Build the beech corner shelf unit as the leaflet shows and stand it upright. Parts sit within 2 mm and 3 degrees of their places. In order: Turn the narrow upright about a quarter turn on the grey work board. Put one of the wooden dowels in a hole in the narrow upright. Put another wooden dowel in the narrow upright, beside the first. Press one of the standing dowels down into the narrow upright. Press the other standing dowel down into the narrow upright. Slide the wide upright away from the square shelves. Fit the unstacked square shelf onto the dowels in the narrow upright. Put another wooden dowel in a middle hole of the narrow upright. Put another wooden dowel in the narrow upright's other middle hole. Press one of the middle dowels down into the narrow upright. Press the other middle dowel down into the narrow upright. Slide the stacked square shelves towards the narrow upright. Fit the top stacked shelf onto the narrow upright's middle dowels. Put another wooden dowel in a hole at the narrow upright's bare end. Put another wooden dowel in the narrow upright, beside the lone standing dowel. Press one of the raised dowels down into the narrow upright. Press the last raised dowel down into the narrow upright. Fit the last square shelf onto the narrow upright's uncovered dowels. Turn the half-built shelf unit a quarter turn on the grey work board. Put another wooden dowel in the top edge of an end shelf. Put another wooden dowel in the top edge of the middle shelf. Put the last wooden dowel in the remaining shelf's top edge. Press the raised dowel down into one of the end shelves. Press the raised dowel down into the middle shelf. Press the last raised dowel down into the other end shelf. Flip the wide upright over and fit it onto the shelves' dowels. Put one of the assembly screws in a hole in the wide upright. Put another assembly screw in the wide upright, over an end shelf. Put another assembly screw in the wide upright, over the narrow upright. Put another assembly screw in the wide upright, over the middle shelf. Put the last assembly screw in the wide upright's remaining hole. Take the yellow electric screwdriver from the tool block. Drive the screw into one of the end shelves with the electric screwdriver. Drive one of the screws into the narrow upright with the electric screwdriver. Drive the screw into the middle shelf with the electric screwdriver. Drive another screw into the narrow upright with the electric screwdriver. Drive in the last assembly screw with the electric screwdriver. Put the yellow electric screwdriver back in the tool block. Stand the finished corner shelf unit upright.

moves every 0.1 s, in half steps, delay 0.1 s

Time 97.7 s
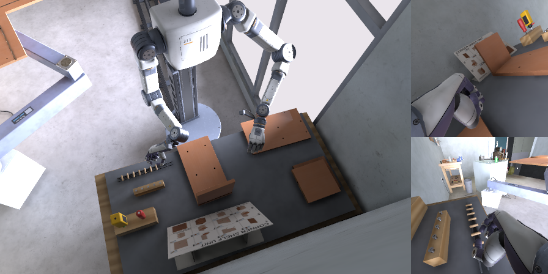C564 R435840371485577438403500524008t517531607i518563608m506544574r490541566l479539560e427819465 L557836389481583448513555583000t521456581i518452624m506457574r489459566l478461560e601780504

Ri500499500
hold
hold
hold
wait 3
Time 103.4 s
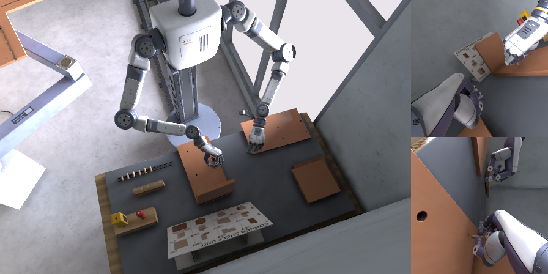C564 R513836367506563422599489498000t517535606i519554607m506544569r490541561l478540555e406789413 L557836389481583448513555583000t521456581i518452624m506457574r489459566l478461560e601780504

R501512501497500500500e504506501
R501512501e504508504
R501510501e503506506
R500508500e503504503
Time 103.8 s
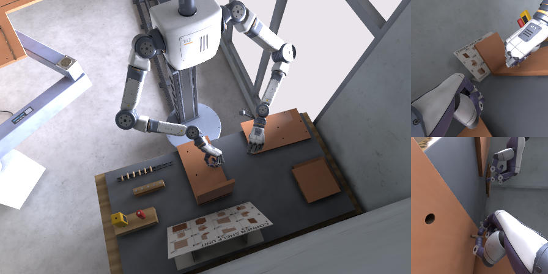C564 R513838367506562422599489498000t517535606i519554607m506544569r490541561l478540555e407790414 L557835389481583448513555583000t521456581i518452624m506457574r489459566l478461560e601780504

R500508500e503504503
R500506500e501502501
Re501500501
hold
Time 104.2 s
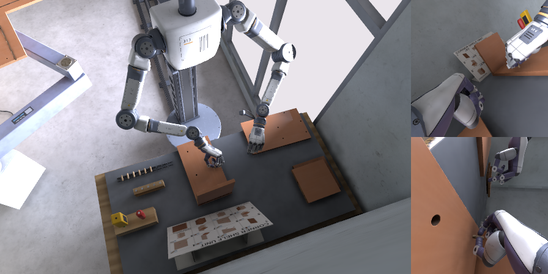C564 R513840367506562422599489498000t517535606i519554607m506544569r490541561l478540555e407791414 L557835389481583448513555583000t521456581i518452624m506457574r489459566l478461560e601780504

hold
hold
hold
hold
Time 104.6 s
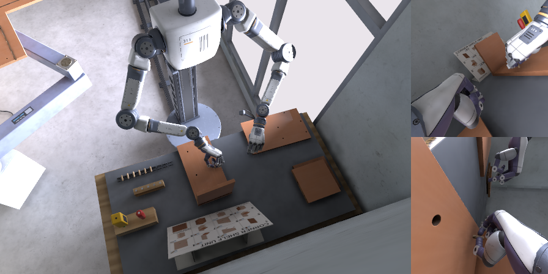C564 R513840367506562422599489498000t517535606i519554607m506544569r490541561l478540555e407791414 L557836389481583448513555583000t521456581i518452624m506457574r489459566l478461560e601780504

hold
hold
hold
hold
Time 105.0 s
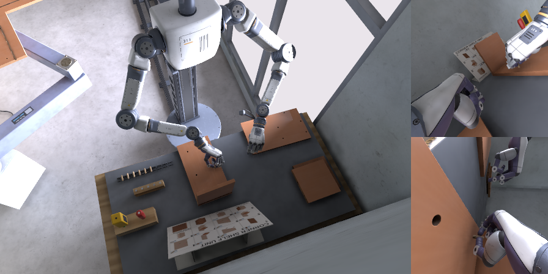C564 R513840367506562422599489498000t517535606i519554607m506544569r490541561l478540555e407791414 L557836389481583448513555583000t521456581i518452624m506457574r489459566l478461560e601780504

hold
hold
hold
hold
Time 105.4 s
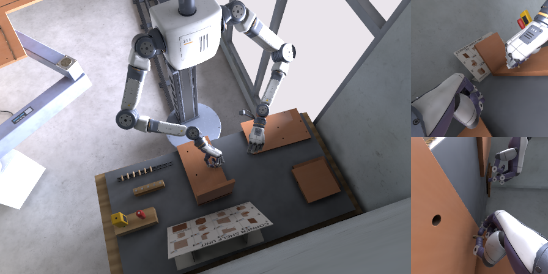C564 R513840367506562422599489498000t517535606i519554607m506544569r490541561l478540555e407791414 L557835389481583448513555583000t521456581i518452624m506457574r489459566l478461560e601780504

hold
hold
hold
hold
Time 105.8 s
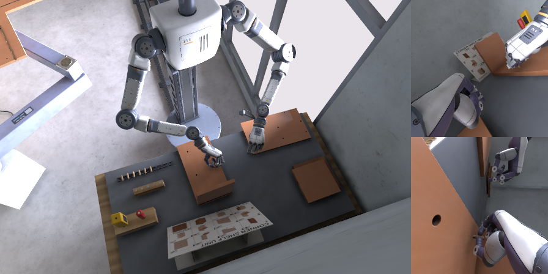C564 R513840367506562422599489498000t517535606i519554607m506544569r490541561l478540555e407791414 L557835389481583448513555583000t521456581i518452624m506457574r489459566l478461560e601780504

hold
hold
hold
Rt500501500i500499500
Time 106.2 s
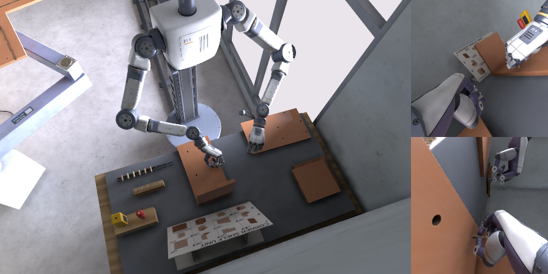C564 R513840367506562422599489498000t517535606i519554607m506544569r490541561l478540555e407791414 L557835389481583448513555583000t521456581i518452624m506457574r489459566l478461560e601780504

Rt500499500i500501500
Rt500496501i500504500
Rt500494501i499507500
Rt501494501i499508500m500500502r500500502l500500502
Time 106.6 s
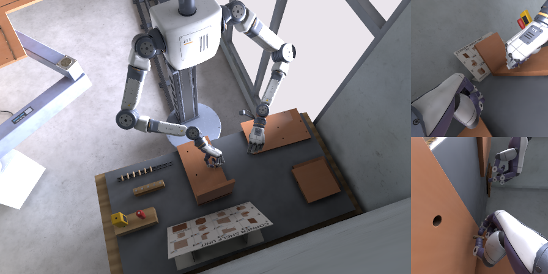C564 R513840367506562422599489498004t517532606i519557608m506544568r490541561l478540555e407791414 L557836389481583448513555583000t521456581i518452624m506457574r489459566l478461560e601780504

Rt501499500r500499503l500499503
Rm500500502r500499504l501499503
R500498500m500500502l501499502
R500490506m500500502r500500502
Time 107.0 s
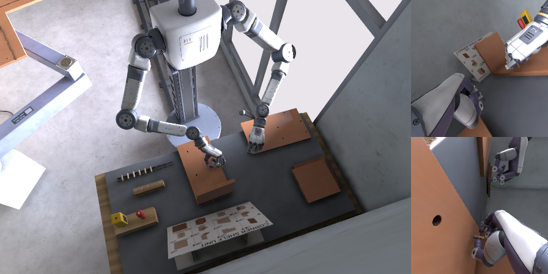C564 R513840367506562422599489498008t517530607i518563608m506544571r490540564l479539559e407791414 L557836389481583448513555583000t521456581i518452624m506457574r489459566l478461560e601780504

R498476516m500500502l500500501
R498450527m500500502r500500501
R494436531500504497500m500500502
R478448521500516486500
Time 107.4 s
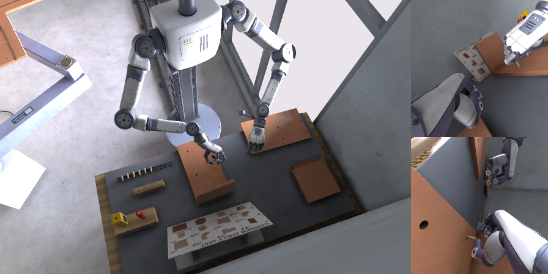C564 R513831372505562422599488498007t517531606i518563608m506543573r490540566l479539559e404789413 L557836389481583448513555583000t521456581i518452624m506457574r489459566l478461560e601780504

R459474506502530470500 L494500497
R435492499505546451500e458540569 L475500491
R418498496507560438500e458546586 L454500484
R408500494507566432500e466548594 L442500478
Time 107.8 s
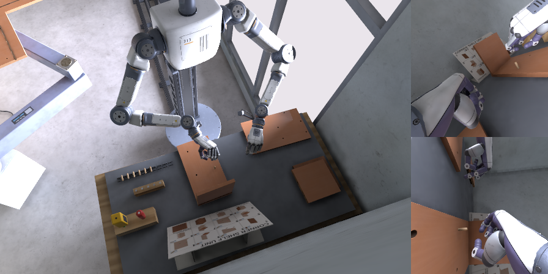C564 R500827372501564423586460468007t517531606i518563608m506543574r490540566l479539559e396795426 L552836387481583448513555583000t521456581i518452624m506457574r489459566l478461560e600781501

R408500494505568431500e479544593 L442498478
R408502494504568432500e490540585 L445500478
R408500494504568432500e500536578 L447500479
R407502496505570431500e509534572 L444502479
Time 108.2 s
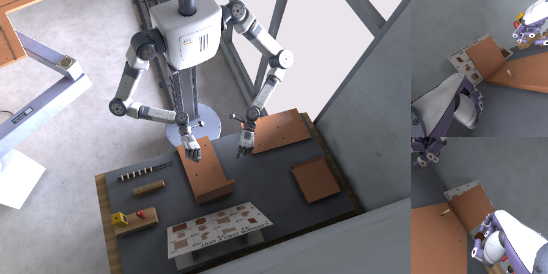C564 R481827371498568427534432435007t517531606i518563608m506543574r490540566l479539559e392803443 L541836382481583448513555583000t521456581i518452624m506457574r489459566l478461560e596782493

R408500494503572431500e520532567 L448500481
R412502496498574435500e536536563 L468498487
R418502496497574439500e549538556
R419502497495578438500e559536549
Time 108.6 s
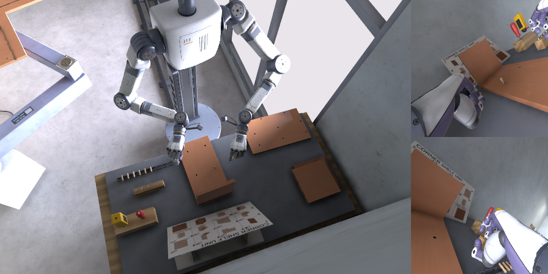C564 R462827370495571430466433435007t517531606i518563608m506543574r490540566l479539559e398810456 L533835379481583448513555583000t521456581i518452624m506457574r489459566l478461560e593782488

R419502497495578441500e566532539 L501500501500500500500
R421502496495576441500e569528531
R419502494495576441500e570524521
R419502494495578441500e573520510
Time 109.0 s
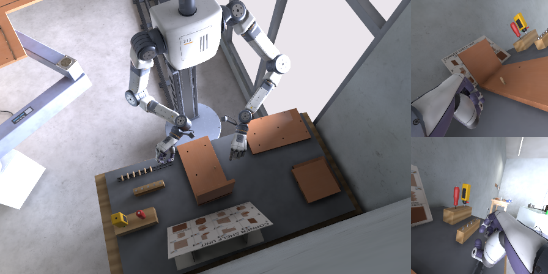C564 R445827369489572432414459470007t517531606i518563608m506543574r490540566l479539559e411816463 L534835380481583448513555583000t521456581i518452624m506457574r489459566l478461560e593782488

R421506496495576441500e574516501
R427526496497570445500e565512498
R438548496496560453500e554508498
R465564498499536473500e531504503
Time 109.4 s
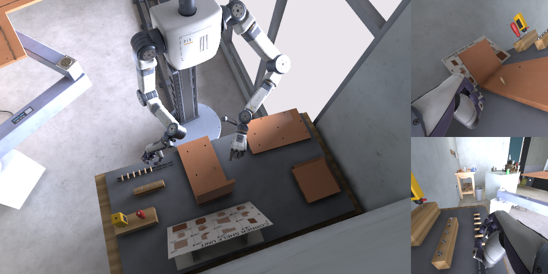C564 R430832368485576437402496518007t517531606i518563608m506543574r490540566l479539559e423818463 L534835380481583448513555583000t521456581i518452624m506457574r489459566l478461560e593782488

R486564500
R499540501
hold
hold
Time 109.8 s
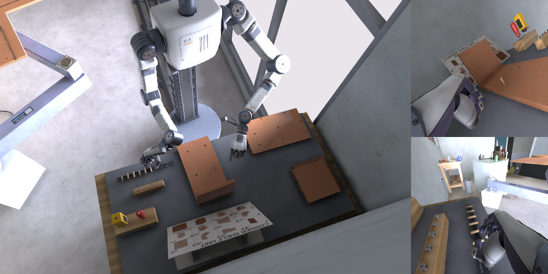C564 R428841368485577438403500524007t517531606i518563608m506543574r490540566l479539559e425818465 L534835380481583448513555583000t521456581i518452624m506457574r489459566l478461560e593782488

hold
R499512499
R499522499
R500524500
R503516500
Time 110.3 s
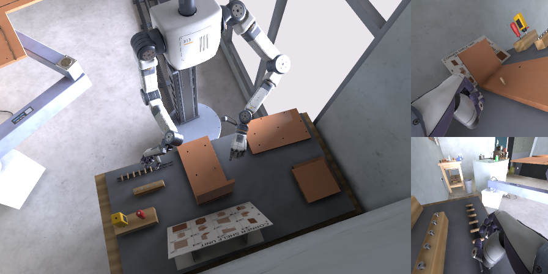C564 R428844368485577438403500524007t517531606i518563608m506543574r490540566l479539559e425819465 L534835380481583448513555583000t521456581i518452624m506457574r489459566l478461560e593782488

R501510499
R500504500
hold
hold
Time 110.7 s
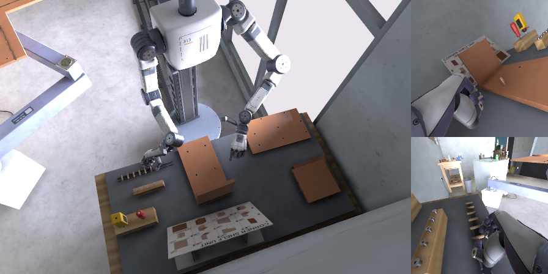C564 R428845368485577438403500524007t517531606i518563608m506543574r490540566l479539559e425819466 L534835380481583448513555583000t521456581i518452624m506457574r489459566l478461560e593782488

Rt500505500i500495500
hold
hold
Rt500502500i501495500
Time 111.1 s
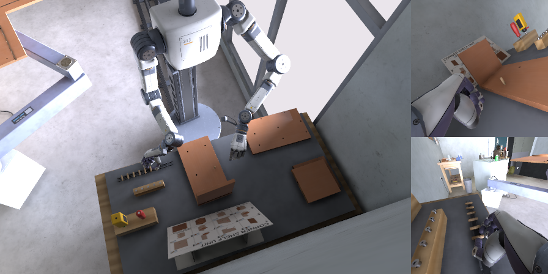C564 R428845368485577438403500524002t517535606i518560608m506543574r490540566l479539559e425819466 L534835380481583448513555583000t521456581i518452624m506457574r489459566l478461560e593782488

Ri501495500
Rt500501500
Rt500497500i500495500
Rt500500499i500499499
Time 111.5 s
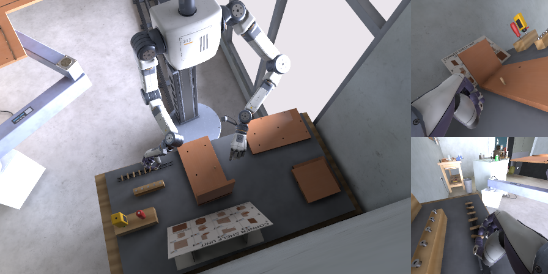C564 R428845368485577438403500524000t517536607i519555608m506543574r490540566l479539559e425819465 L534835380481583448513555583000t521456581i518452624m506457574r489459566l478461560e593782488

R500500500i500499499m500500498r500501498l500501498
R501492499t500503499i500498499m500500497r500500497l501500497
R500482500m500500497
R500472500m500500497r500500497l500500498
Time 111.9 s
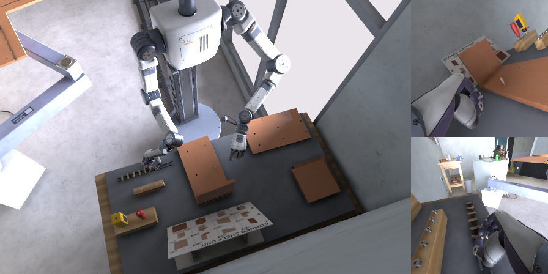C564 R429844368485577438403500524000t517535606i519554608m506544572r490540564l479539557e426819465 L534835380481583448513555583000t521456581i518452624m506457574r489459566l478461560e593782488

R500466500m500500497l500501498
R500450500t500503499e496498487
R501438499500496503500r500501499e490498484
R518436496501478518500e475496485
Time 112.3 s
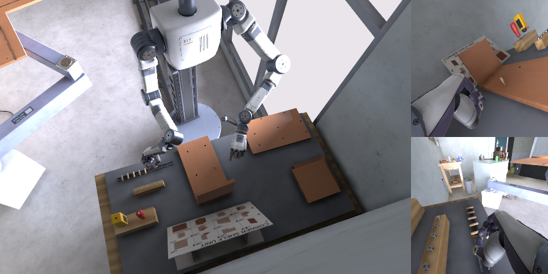C564 R428835368485577438403500524000t517536606i519554608m506544569r490540561l479540555e425818463 L534835380481583448513555583000t521456581i518452624m506457574r489459566l478461560e593782488

R535444493502456537500
R548466492503440550500
R552488491505432554500
R555502491505428557500e417478494
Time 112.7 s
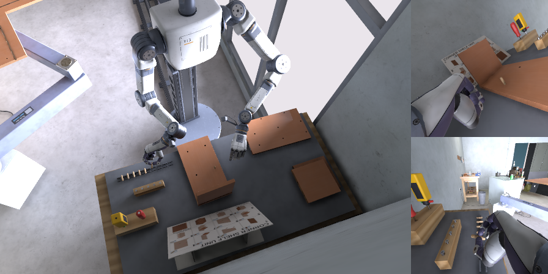C564 R436826367485574434404473491000t517536606i519554608m506544568r490541561l479540555e414816462 L534835380481583448513555583000t521456581i518452624m506457574r489459566l478461560e593782488

R555502491505426557500e413470484
R555502491505428557500e416466476
R555502491505428557500e420460469
R555502491505428557500e423454461
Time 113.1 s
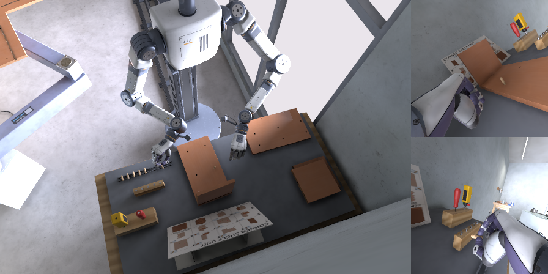C564 R448826365490571430440440447000t517536606i519554608m506544568r490541561l479540555e397810457 L534835380481583448513555583000t521456581i518452624m506457574r489459566l478461560e593782488

R554500490505428557500e427448454
R558500488505428559500e437446444
R560500487500432561500e450446440
R562500487498432564500e463446436
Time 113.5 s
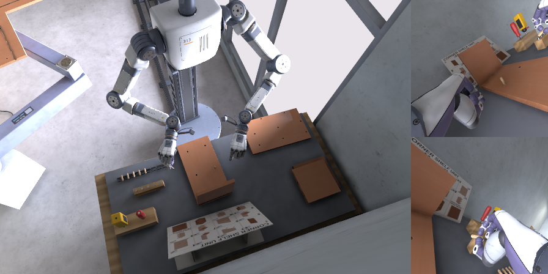C564 R460826363496570429501429430000t517536606i519554608m506544568r490541561l479540555e384799446 L533835380481583448513555583000t521456581i518452624m506457574r489459566l478461560e593782488

R564500488496434565500e473446435
R564500488496434565500e481446432
R564500488496434565500t500502499i501497498e490444426
R564500488496434565500e498440421
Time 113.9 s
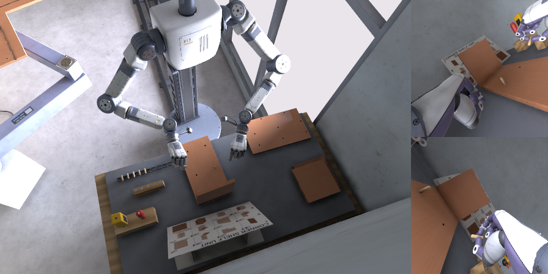C564 R473826361498566425563442448000t517536606i519554608m506544568r490541561l479540555e381789432 L534835380481583448513555583000t521456581i518452624m506457574r489459566l478461560e593782488

R562500487496436562500e510438418 L500500500
R561508485496436562500e523438417
R557520487496442557500e532444421
R536540491499464534500
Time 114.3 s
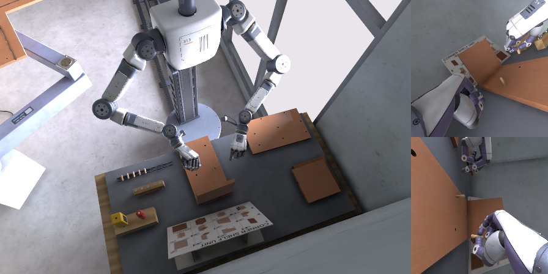C564 R486828359503563422597479487000t517536606i519554608m506544568r490541561l479540555e385777416 L534835380481583448513555583000t521456581i518452624m506457574r489459566l478461560e593782488

R514554497
R501542501
hold
R501500499
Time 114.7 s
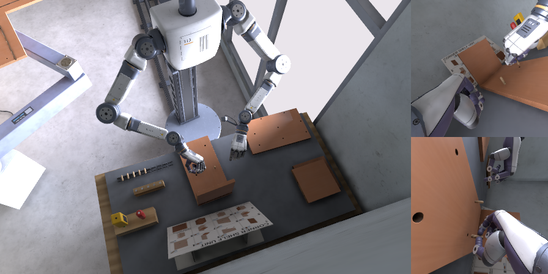C564 R489836358505563423599489498000t517536606i519554608m506544568r490541561l479540555e388779415 L534835380481583448513555583000t521456581i518452624m506457574r489459566l478461560e593782488

R501500499500500500500
hold
R501504499497500497500
R503510500496500496500
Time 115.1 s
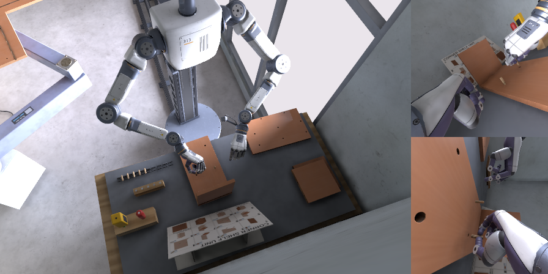C564 R489836358505563423599489498000t517536606i519554608m506544568r490541561l479540555e388779415 L534835380481583448513555583000t521456581i518452624m506457574r489459566l478461560e593782488

R501512501
R500510500499500499500
R501510501
R501510501
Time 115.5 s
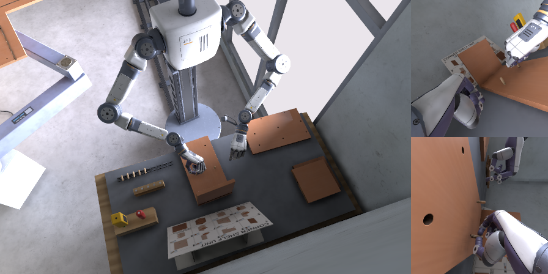C564 R490839358506562421599487498000t517536606i519554608m506544568r490541561l479540555e389782417 L534835380481583448513555583000t521456581i518452624m506457574r489459566l478461560e593782488

hold
hold
hold
hold
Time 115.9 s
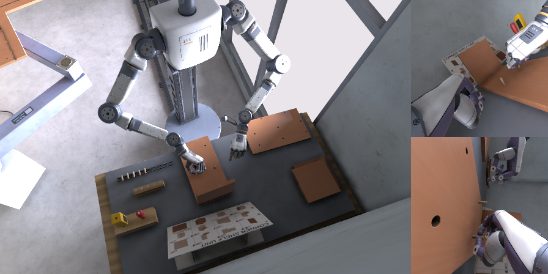C564 R490839358507562421599487498000t517535606i519553608m506544568r490541561l479540555e389782417 L534835380481583448513555583000t521456581i518452624m506457574r489459566l478461560e593782488

hold
hold
hold
hold
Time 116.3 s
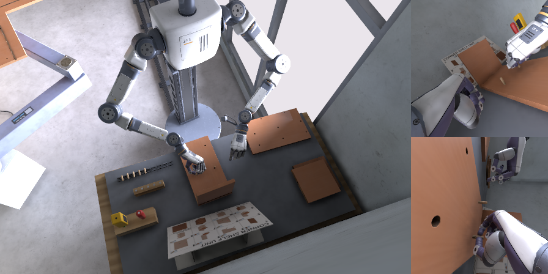C564 R490839358507562421599487498000t517535606i519553608m506544568r490541561l479540555e389782417 L534835380481583448513555583000t521456581i518452624m506457574r489459566l478461560e593782488

hold
Rt501502500i500499500
Rt499500500i500499500
Rt500498500i500502500
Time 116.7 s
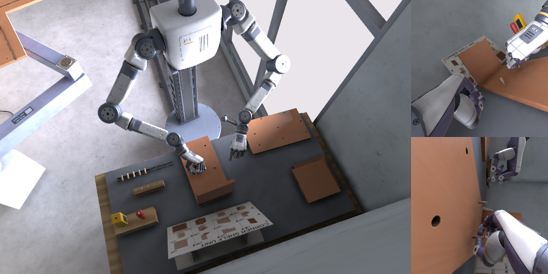C564 R490839358507562421599487498000t517535606i519553608m506544568r490541561l479540555e389782417 L534835380481583448513555583000t521456581i518452624m506457574r489459566l478461560e593782488

Rt500495501i500505500
R500500500t501493501i499509500m500500502r500500501l500500501
Ri499508500m500500504r500500502l500500502
Rt501500499i499505500m500500504r500499503
